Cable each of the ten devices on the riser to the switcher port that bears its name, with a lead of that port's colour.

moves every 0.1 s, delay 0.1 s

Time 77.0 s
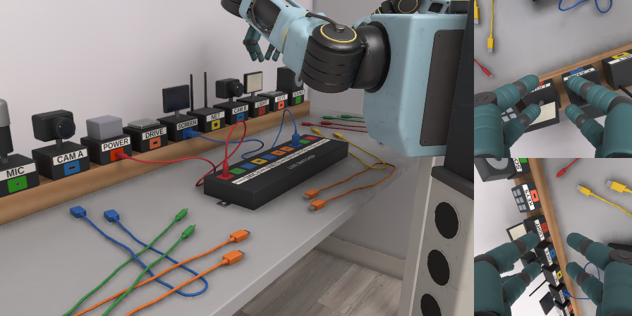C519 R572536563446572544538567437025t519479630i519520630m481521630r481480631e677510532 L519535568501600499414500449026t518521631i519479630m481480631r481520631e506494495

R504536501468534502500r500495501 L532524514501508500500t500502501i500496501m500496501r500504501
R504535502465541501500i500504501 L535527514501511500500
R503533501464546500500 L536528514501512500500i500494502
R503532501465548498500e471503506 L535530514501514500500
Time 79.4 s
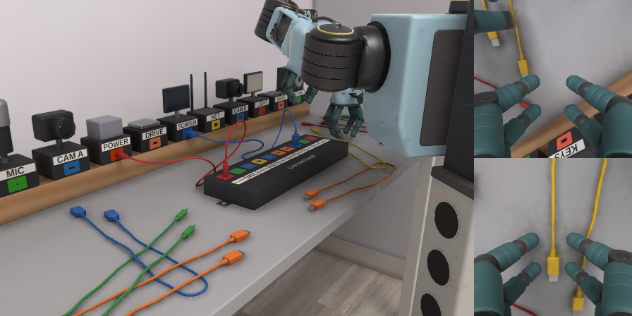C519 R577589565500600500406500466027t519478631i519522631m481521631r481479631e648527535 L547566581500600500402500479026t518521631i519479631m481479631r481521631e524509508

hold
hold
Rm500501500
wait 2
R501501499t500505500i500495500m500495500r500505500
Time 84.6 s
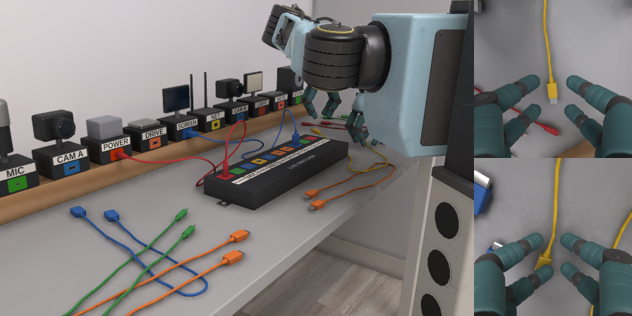C519 R589588549500600501406500466023t519480631i519519631m481519631r481491626e664526535 L562577578500600500402500479026t518521631i519479631m481479631r481521631e528513509

Ri500502500r500477506
Rr500476506
Rr500476506
Rr500476506
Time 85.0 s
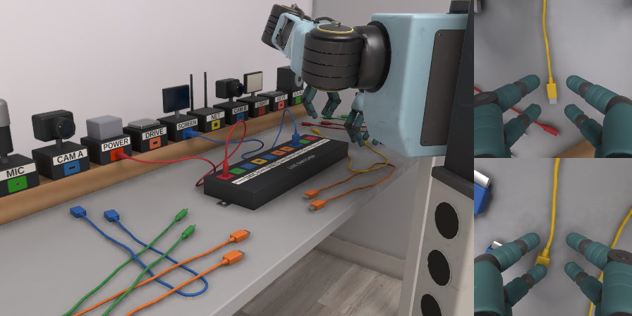C519 R589588549500600501406500466026t519479631i519521631m481521631r481484628e664526535 L561577578500600500402500479026t518521631i519479631m481479631r481521631e528513509

Rr500477506
Rr500477505
hold
R503502500r500478505
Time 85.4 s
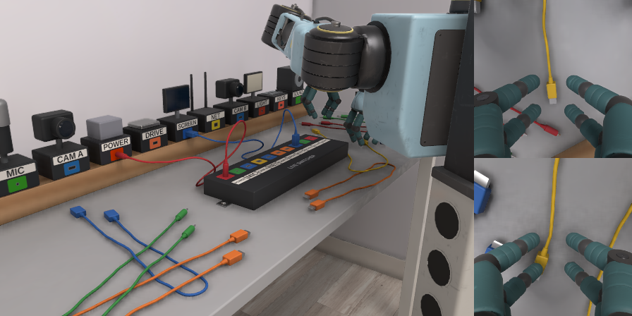C519 R588588549500600501406501466026t519479631i519521631m481521631r481480630e664526536 L561576578500600500402500479026t518521631i519479631m481479631r481521631e528513509

R503489501r500477505
R503477501
R501465500r500502500
R500465498r500515497
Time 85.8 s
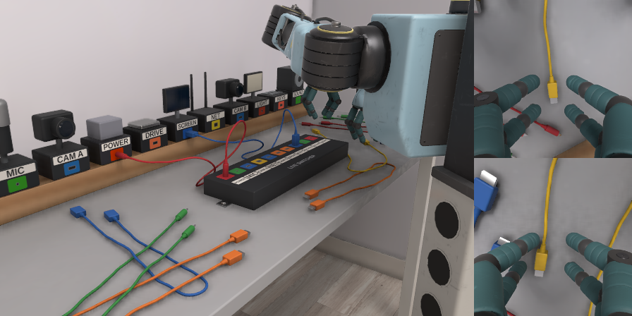C519 R589584550500600500406500466026t519479631i519521631m481521631r481460635e664525535 L562577578500600500402500480026t518521631i519479631m481479631r481521631e528513509

R500476497r500517497
hold
hold
Rr500503499
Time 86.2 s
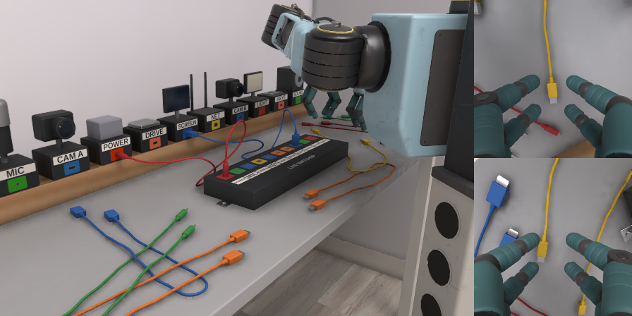C519 R589577549500600500406500466026t519479631i519521631m481521631r481476632e665522535 L562577578500600500402500479026t518521631i519479631m481479631r481521631e527513509

hold
hold
R504510500500508500500e503502500
R508521501500515500500e506507499
R510531502500517500500e507510499
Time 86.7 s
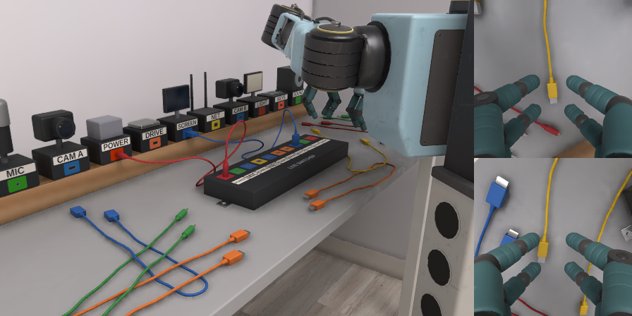C519 R590579549500600500404500472026t519479631i519521631m481521631r481478631e665522535 L562577578500600500402500479026t518521631i519479631m481479631r481521631e527513509

R509533501500513500500 Le503499500
R506530500
R502523499
R501514499
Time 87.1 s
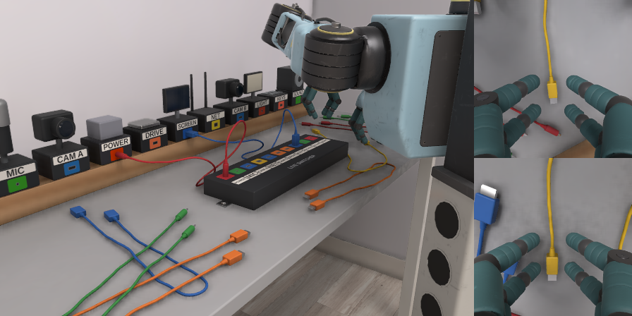C519 R592589550500600499401500483026t519479631i519521631m481521631r481478631e667525535 L562577578500600500402500479026t518521631i519479631m481479631r481521631e528513509

hold
R500502499
Rm500501500
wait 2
Rt500505500i500495500m500495500r500505500
R500501499
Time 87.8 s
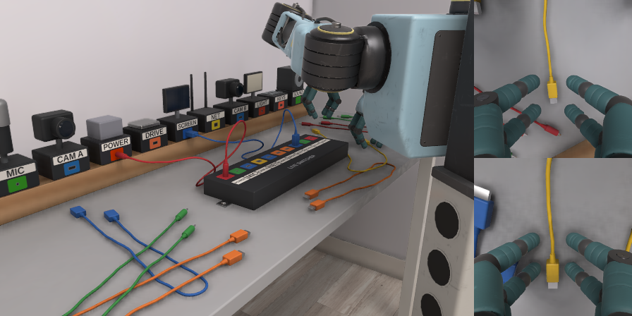C519 R592590550500600500401500483025t519479631i519521631m481521631r481479631e667526535 L562577578500600500402500479026t518521631i519479631m481479631r481521631e528512509

Rt500505500i500495500r500505500
Rt500505500i500495500m500495500r500505500
Rt500505500i500495500m500495500r500505500
R500501499t500505500i500495500m500495500r500505500
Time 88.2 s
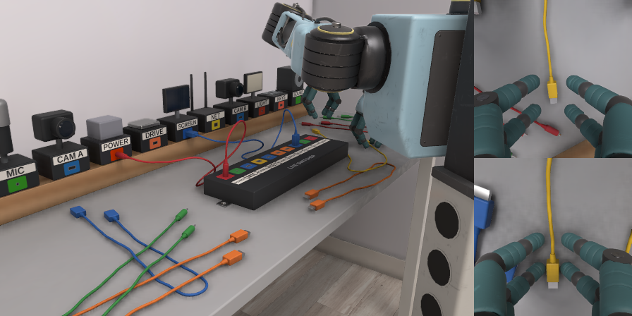C519 R592590550500600500401500483015t519485631i519516631m481515631r481484631e667526535 L562577578500600500402500479026t518521631i519479631m481479631r481521631e528513509

Rt500506500i500495500m500495500r500505500
Rt500505500i500495500m500501500r500501500
Rt500506500i500495500m500501500
Rt500506500i500495500
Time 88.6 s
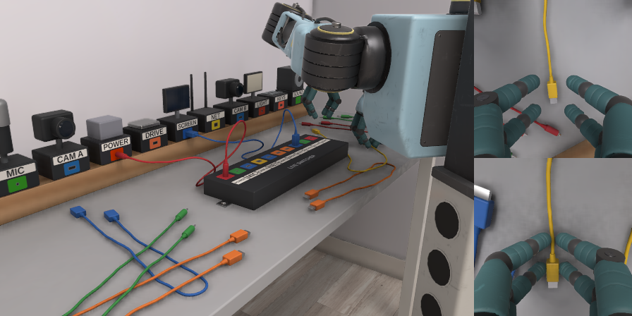C519 R592590550500600500401500483001t519492631i519509631m481514631r481485631e667526535 L562577578500600500402500479026t518521631i519479631m481479631r481521631e528513509

Rt500506500i500495500
Rt500507499i500494499
Ri500492499
Rt500510495i500486494m500488496r500512496
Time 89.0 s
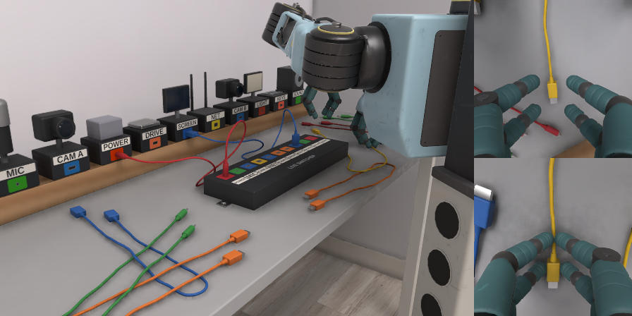C519 R593590550500600500401500483000t519494633i519509633m481515632r481485631e667526535 L562577578500600500402500479026t518521631i519479631m481479631r481521631e528513509

Rt500523486i500467479m500469483r500531483
Rt500534475i500455460m500456466r500544466
Rt500536471i500453454m500454460r500546460
Rr500545461
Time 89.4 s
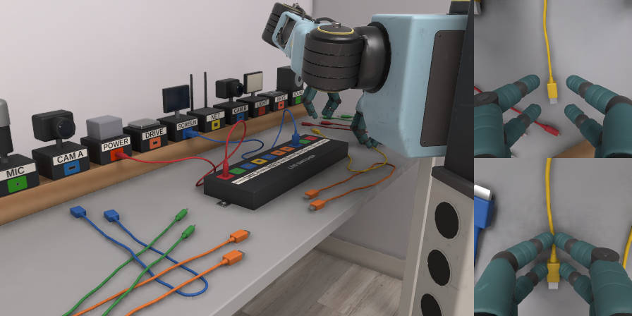C519 R592590550500600499401500483000t519495631i519506631m481513631r481489631e667526535 L562577578500600500402500479026t518521631i519479631m481479631r481521631e528513509

Rt499534473i500455456m500455461
Ri500455457
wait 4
R500499499
R500495499
R501487496
R501474492
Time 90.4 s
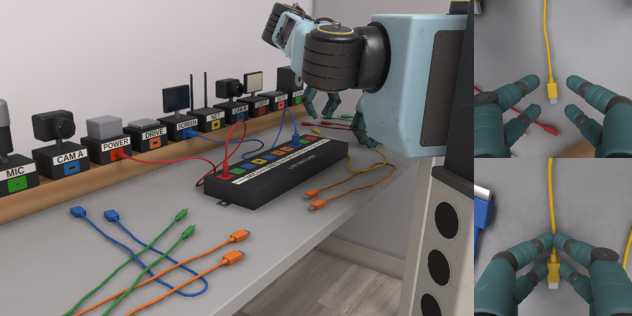C519 R592589550500600499401500483000t519495631i519506631m481513631r481489631e667526535 L562577578500600500402500479026t518521631i519479631m481479631r481521631e528513509

R501468484
R501470477
R501478477
R500487484
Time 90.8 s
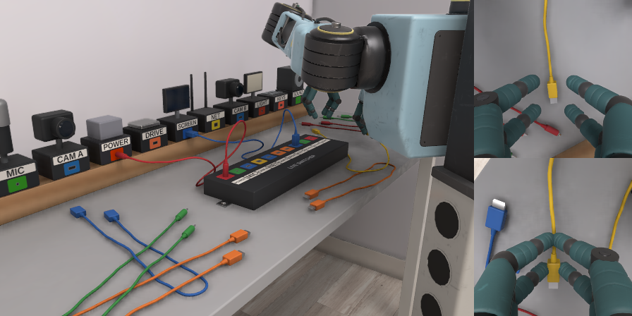C519 R593581545500600500401500483000t519495631i519506631m481513631r481489631e668523535 L562577578500600500402500479026t518521631i519479631m481479631r481521631e528512509

hold
hold
hold
hold
L501511498500495500500
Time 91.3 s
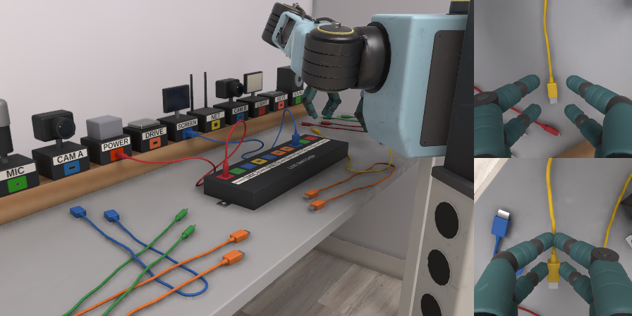C519 R593579542500600500401500483000t519495631i519506631m481513631r481489631e668522535 L562577578500600500402500479026t518521631i519479631m481479631r481521631e528512509

L502524498500491500500
L502533499500490500500
L502535499500492500500
L501529499
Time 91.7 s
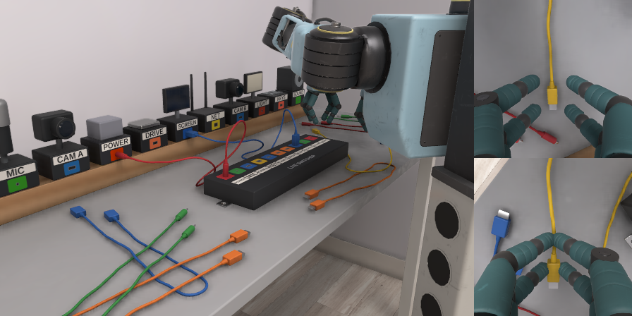C519 R593579542500600500401500483000t519495631i519506631m481513631r481489631e668522535 L562584578500600500404500472026t518521631i519479631m481479631r481521631e529517510

L501522498
L500513498
hold
hold
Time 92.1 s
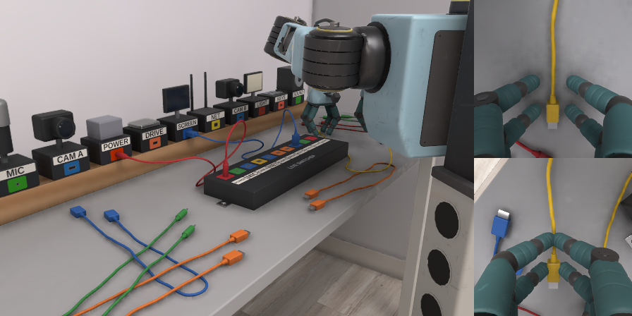C519 R593579542500600500401500483000t519495631i519506631m481513631r481489631e668522535 L562590578500600500405500469026t518521631i519479631m481479631r481521631e529520510

hold
Lt500495500i500505500m500505500r500495500
hold
Lt500495500i500505500m500505500r500495500
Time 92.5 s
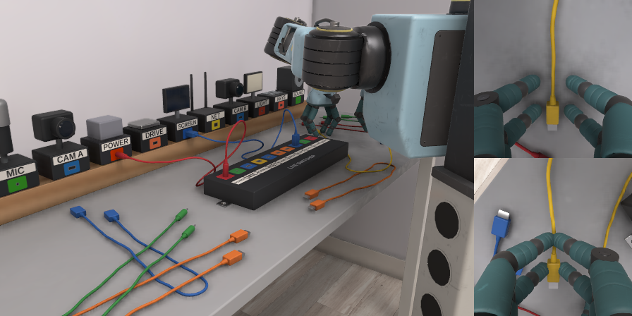C519 R593579542500600500401500483000t519495631i519506631m481513631r481489631e668522535 L562590578500600500405500469023t518519631i519480631m481481631r481519631e529520510

Lt500495500i500505500m500505500r500495500
Lt500495500i500505500m500505500r500495500
Lt500494500i500505500m500505500r500495500
Lt500494500i500505500m500500499r500500499
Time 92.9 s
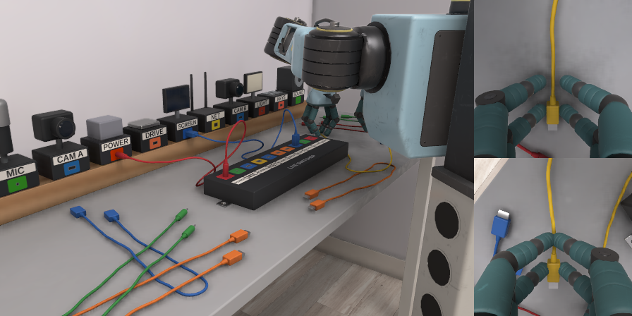C519 R593579542500600500401500483000t519495631i519506631m481513631r481489631e668522535 L562590578500600500405500469012t518514631i519486631m481485631r481514631e529520510

Lt500494500i500505500
Lt500494500i500505500
Lt500494500i500505500
Lt500494500i500506500m500499501r500501501
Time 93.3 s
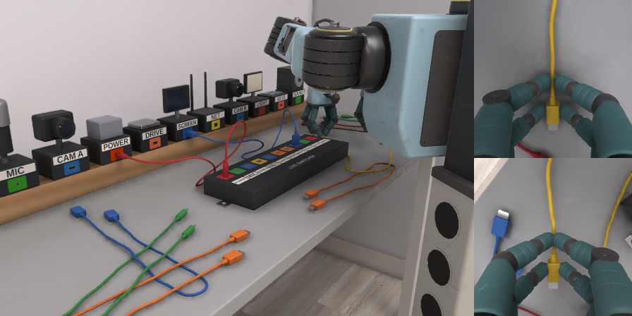C519 R592579542500600500401500483000t519495631i519506631m481513631r481489631e668522535 L562590578500600500405500469001t518508632i519491632m481485631r481515631e529520510

Lt500493499i500507499
Lt500496498i500504498r500499500
Lt500482491i500524487m500521491r500479491
Lt500471481i500540470m500538476r500462476
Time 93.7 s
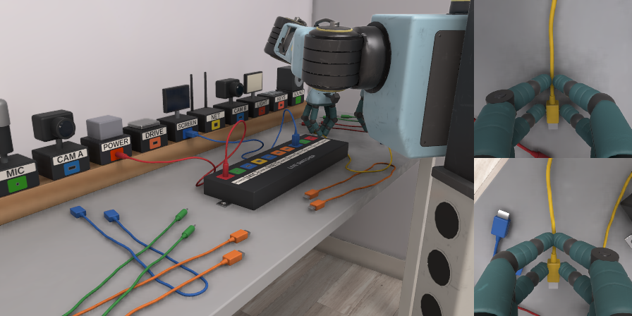C519 R593579542500600500401500483000t519495631i519506631m481513631r481489631e668522535 L562590578500600500405499469000t518507633i519491632m481484631r481515631e529520510

Lt500463472i500548455m500545462r500456463
hold
Lt500466473
hold
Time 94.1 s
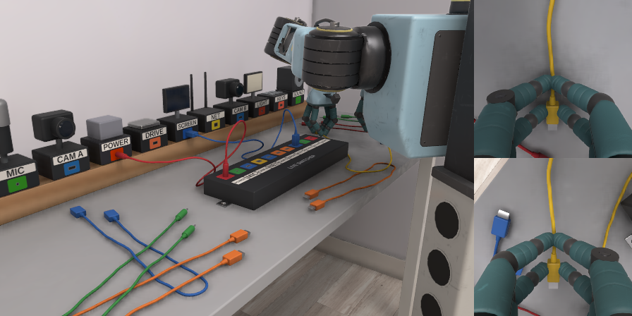C519 R593579542500600500401500483000t519495631i519506631m481513631r481489631e668522535 L562590578500600500405500469000t518504631i519494631m481488630r481512630e529520510

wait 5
L500499499
L500495499
L500487499
L500476499
L500468498e499483498
L500465498
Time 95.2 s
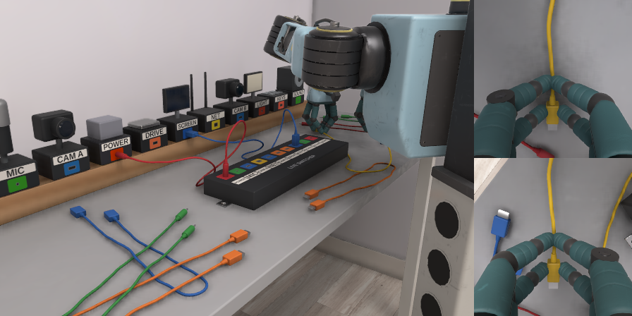C519 R593579542500600500401500483000t519495631i519506631m481513631r481489631e668522535 L562588578500600500405500469000t518503631i519494631m481488630r481512630e529519510

L500471498
L500481498
Rt500534473
hold
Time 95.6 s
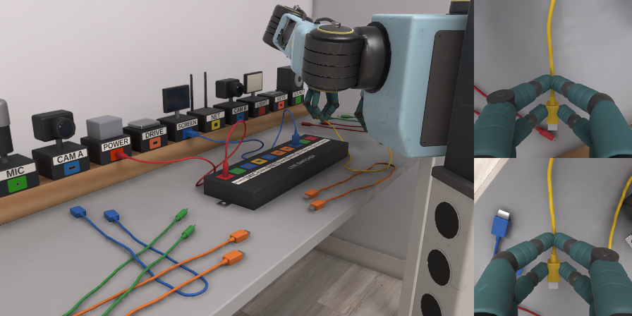C519 R593579542500600500401500483000t519496631i519506631m481512631r481489631e668522535 L562578578500600500405500469000t518503631i519494631m481488630r481512630e528513510

Rt500533474
L500499499
hold
hold
R500488499 L500484499501502500500
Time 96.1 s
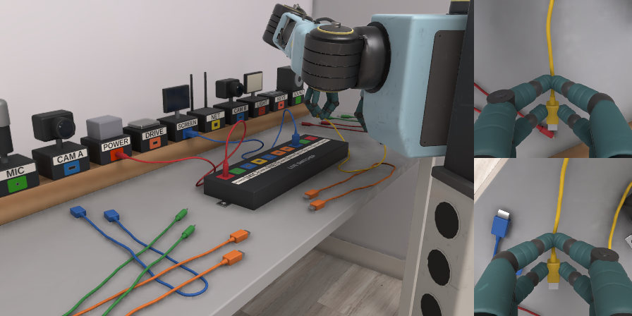C519 R593579542500600500401500483000t519496631i519506631m481512631r481489631e668522535 L562578578500600500405500469000t518503631i519494631m481488630r481512630e528513510

R500476499500501500500 L499468498502506499500
R500459499500502500500 L499452498507518497500
R500447499500504500500 L499444497512531496500e474470487
R500439499500506500500 L499440497517544496500
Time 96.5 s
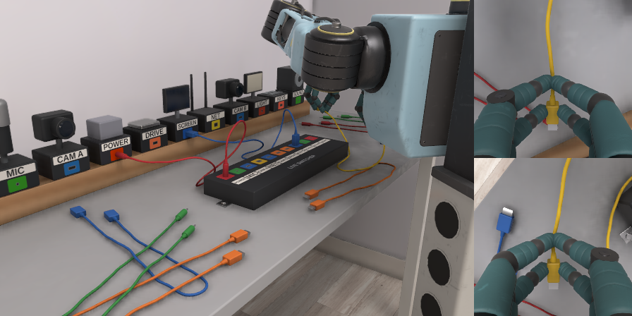C519 R593571542500600500401500484000t519496631i519506631m481512631r481489631e669518535 L562568578501600504402502479000t518503631i519494631m481488630r481512630e524507508

R500436499500508500500 L499439496521552498500
R503435500500510500500e496470496 L501442496524556500500
R506435502500511500500e497470495 L503444496527557503500
R510436504499511500500e501465492 L505446496529556506500
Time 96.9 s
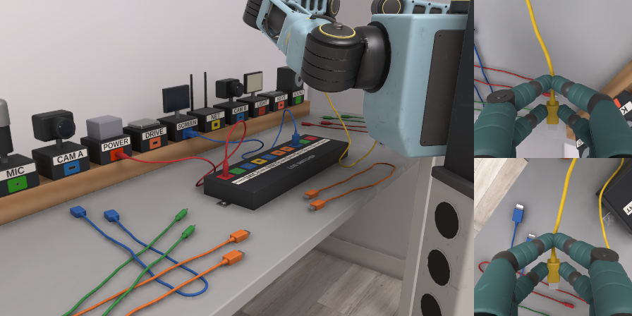C519 R593554543499600500400499491000t519497631i519506631m481512631r481489631e668511534 L562552578510598520404504526000t518503631i519494631m481488630r481512630e515501503

R514437505499511500500e504461488 L508447496531555509500
R519439507499511500500e508457484 L511448495532554513500
R523440509500511500500e510457481 L513447495534552516500
R527441512500510500500e511460479 L517445495534549518500
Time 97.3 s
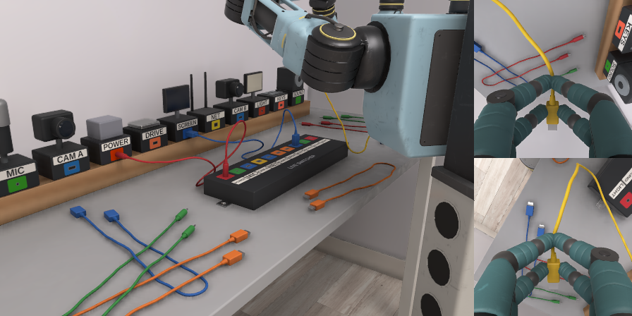C519 R597532545499600499400499505000t519497631i519506631m481512631r481489631e670496529 L565533577522587544442476578000t518503631i519494631m481488630r481512630e504496494

R530444513500508500500e511462477 L520443495534544519500
R530449513500506500500e509465477 L522445495528535516500
R527456511500504500500e506471480 L522450495521524512500
R519469507 L516465496512514507500
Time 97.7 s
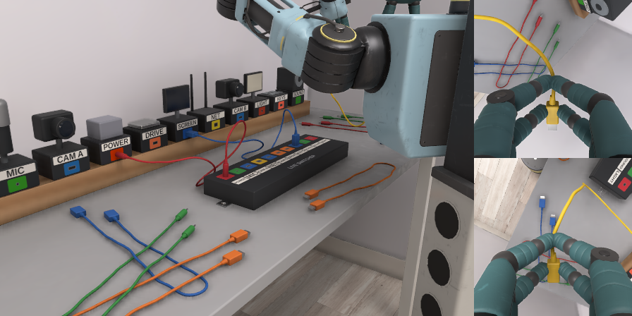C519 R606515549499600498401499513000t519497631i519506631m481512631r481489631e674485522 L571516577531574560487441580000t518503631i519494631m481488630r481512630e502493491

L509480498
R504493501
hold
hold
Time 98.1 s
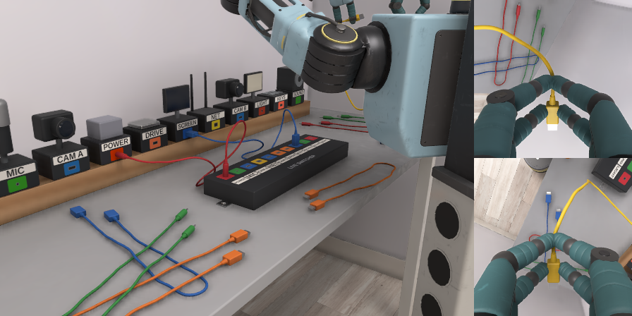C519 R610509550499600498401499515000t519497630i519506631m481512631r481489631e674483520 L575509576533571562497435576000t518503631i519494631m481488630r481512630e503491491

hold
hold
hold
hold
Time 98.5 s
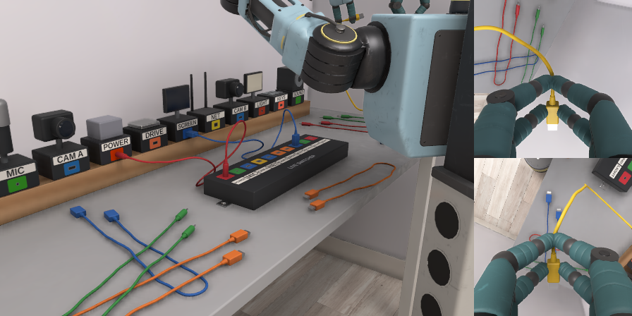C519 R610509550499600499401499515000t519497630i519506631m481512631r481489631e674483520 L575509576533571562497435576000t518503631i519494631m481488630r481512630e503491491

hold
hold
B500500502
B499499507
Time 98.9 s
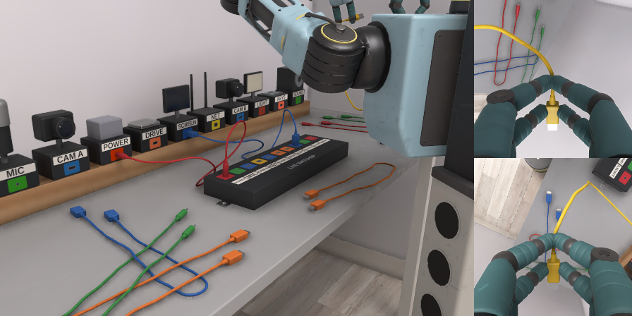C519 R610509551499600499401499515000t519497630i519506631m481512631r481489631e674483520 L574509576533571562497435576000t518503631i519494631m481488630r481512630e503491491

B498497514
R500500498 B497495522
B497493529
B496492536
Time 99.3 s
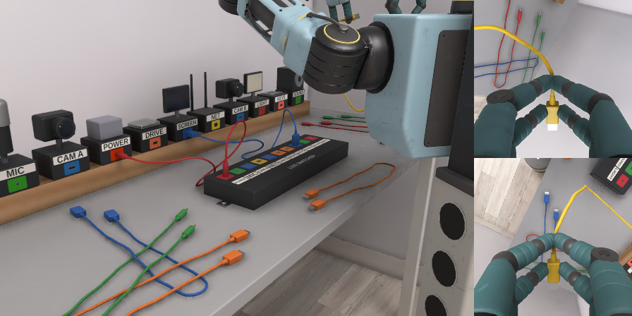C519 R607509550499600498401499511000t519497630i519506631m481512631r481489631e672483523 L571509575531571563494435576000t518503631i519494631m481488630r481512630e503491487

B495491543
B494489550
Rt500532475 B494488557
B493486563
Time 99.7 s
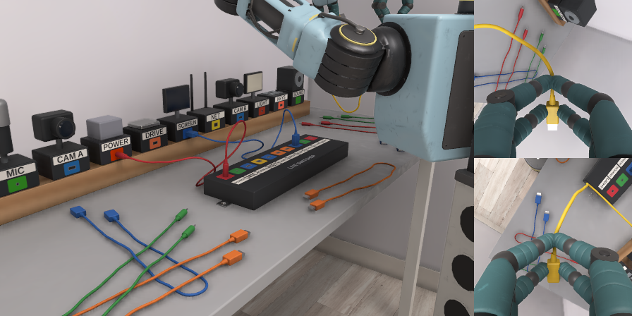C519 R596509549499600498400499497000t519497630i519506631m481512631r481489631e663483532 L556509568521571567483435574000t518503631i519494631m481488630r481512630e501491469

B493485567
B492484572
B492484576
B491483580
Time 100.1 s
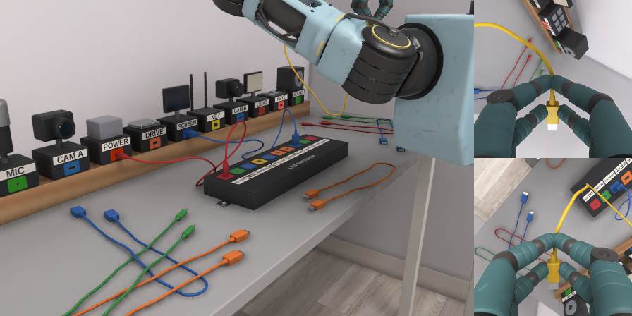C519 R581509544500600498403499477000t519497630i519506631m481512631r481489631e650483541 L538509555508571570469435569000t518503631i519494631m481488630r481512630e504491446

B491482583
B491481585
B491481586
B491481587
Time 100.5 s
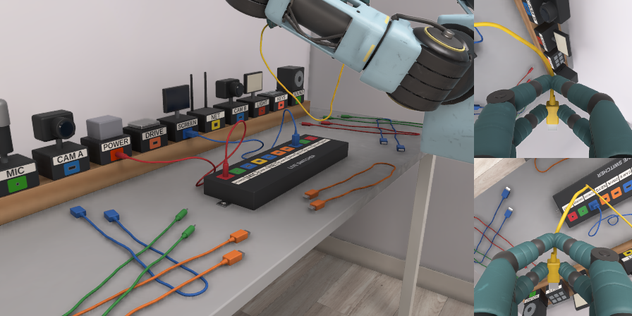C519 R564509534500600498411499454000t519497630i519506631m481512631r481489631e632483548 L520509534491571570453435560000t518503631i519494631m481488630r481512630e513491421

B491481588
B491480587
B491481586
B491481584
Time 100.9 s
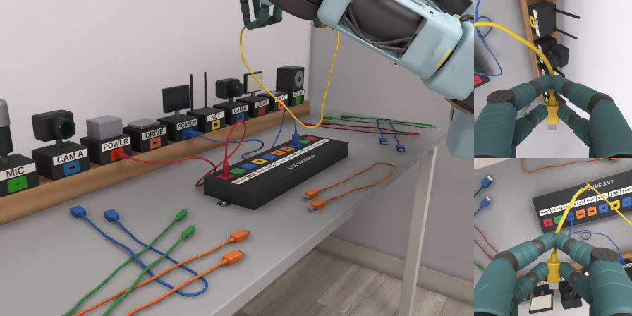C519 R551509522501600498423499436000t519497630i519506631m481512631r481489631e617483550 L508509512475571566441435548000t518503631i519494631m481488630r481512630e525491403

B491482582
B492483578
B492484574
B493485570
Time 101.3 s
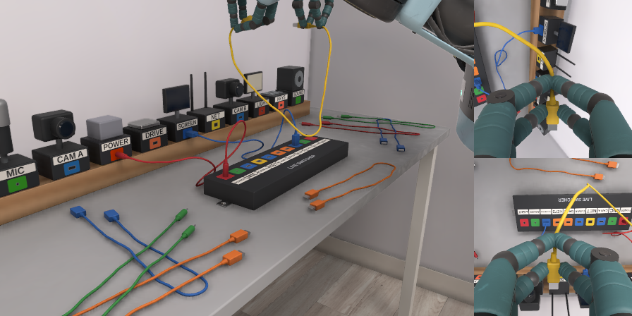C519 R540509504501600499443499418000t519497630i519506631m481512631r481489631e594483548 L501509484459571557430435531000t518503631i519494631m481488630r481512630e548491380

B493486566
B493487560
Lt501468475 B494488554
B495489548
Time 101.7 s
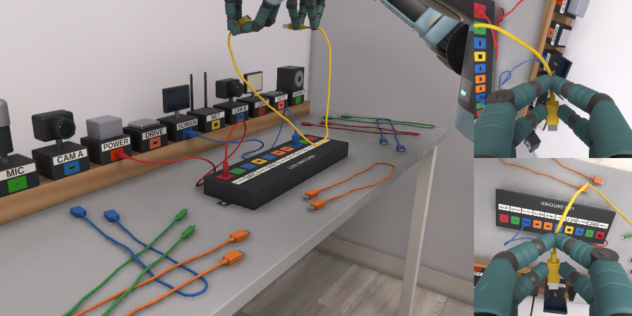C519 R536509491501600499457499410000t519497630i519506631m481512631r481489631e583483544 L501509465450571549426435519000t518502630i519494631m481488630r481512630e561491372

B495491541
B496493534
B497495526
B498496519
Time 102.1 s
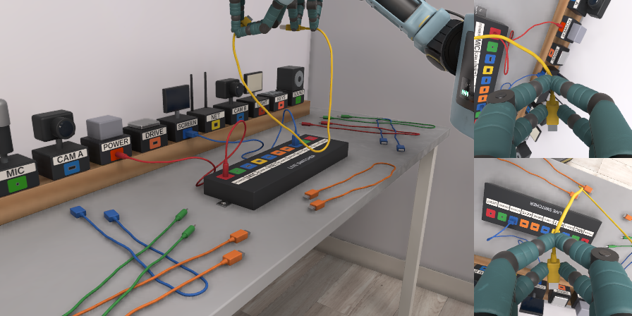C519 R534509482501600499469499405000t519497630i519506631m481512631r481489631e574483540 L502509451444571543424435509000t518502630i519494631m481488630r481512630e574491367

B498497511
hold
hold
hold
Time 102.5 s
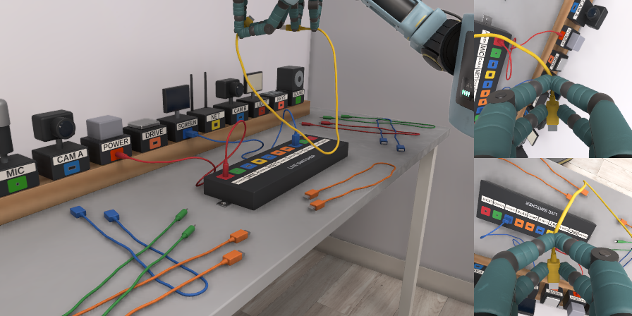C519 R534509479501600499472499404000t519497630i519506631m481512631r481489631e572483539 L503509447443571541424435506000t518502630i519494631m481488630r481512630e578491366

hold
hold
hold
hold
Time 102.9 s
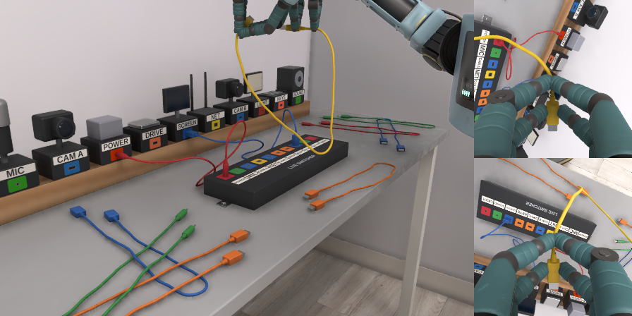C519 R534509479501600499472499404000t519497630i519506631m481512631r481489631e572483539 L503509447443571541424435507000t518502630i519494631m481488630r481512630e578491366

hold
hold
hold
hold
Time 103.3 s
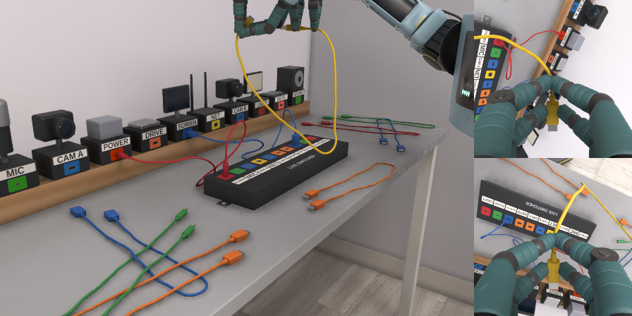C519 R534509479501600499472499404000t519497630i519506631m481512631r481489631e572483539 L503509447443571541424435507000t518502630i519494631m481488630r481512630e578491366

hold
hold
R499499518e507498511 L492499511
R497499537e513500523 L482499522500501501500
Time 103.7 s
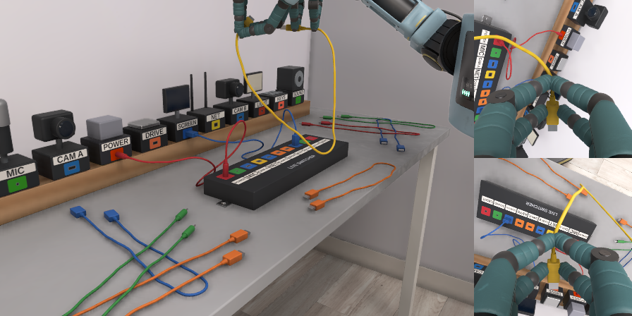C519 R534509479501600499472499404000t519497630i519506631m481512631r481489631e572483539 L503509447443571541424435507000t518502630i519494631m481488630r481512630e578491366

R494499559500501500500e520503535 L470500537498505505500
R492500575500503500500e524506540 L463500547495510511500
R491499583500505499500e527508540 L458501553491516519500
R491499585500506499500e528508537 L456502555488521526500
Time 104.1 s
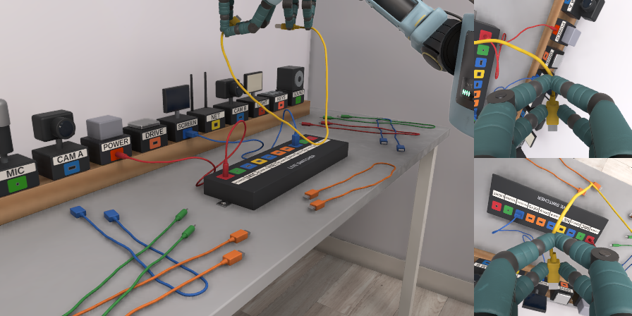C519 R531509497501600499471499404000t519497630i519506631m481512631r481489631e579484551 L494509458442569542428432513000t518502630i519494631m481488630r481512630e572492380

R492499585500507499500e526508532 L460509557485525532500
R491500585500508499500e524508527 L466518557483527537500
R489504585500509499500e517510522 L481531552480526541500
R485512580501509499500e511512517 L496542545478525543500
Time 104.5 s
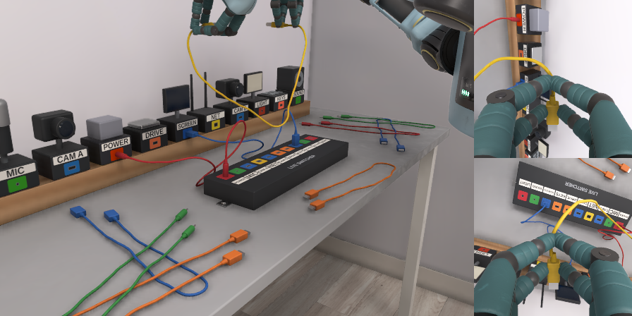C519 R528509520502600497465498406000t519497630i519506631m481512631r481489631e586486559 L482511474434559548454419537000t518502630i519494631m481488630r481512630e568496392

R479530562501509499500 L513552535476524544500
R472548540501509499500 L525558526475523544500e493525488
R468563514501510499500 L535560518474521544500
R466571493501510499500 L541559513474518545500
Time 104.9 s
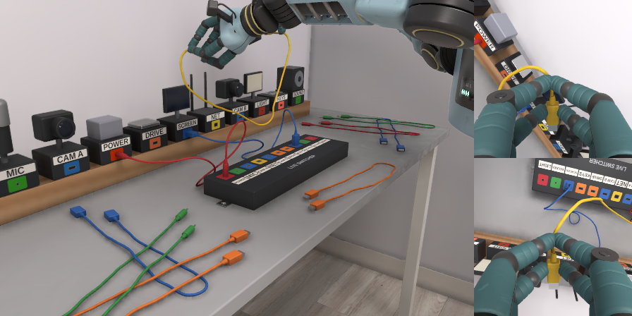C519 R522516542504600496456498410000t519497630i519506631m481512631r481489631e588491564 L482525486424538553505423563000t518502630i519494631m481488630r481512630e566501393

R466575481501510500500 L548555507475515545500
R467576477501509500500 L554551503475512545500
R468577477500508500500 L558547497477509543500
R469578480500507500500e472521483 L558545492479506540500
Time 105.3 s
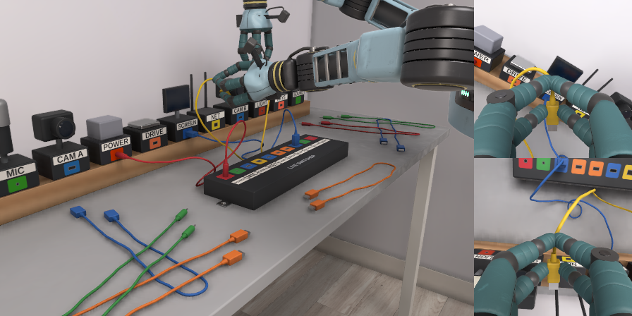C519 R511539539505600497447500415000t519497630i519506631m481512631r481489631e581497563 L495543489421518558547456577000t518502630i519494631m481488630r481512630e564516387

R472577485500506500500e472523482 L550546490483503533500
R476573491500505501500e474523483 L538546491487502525500
R482561497 L524541494492501516500
R488547500 L512533497
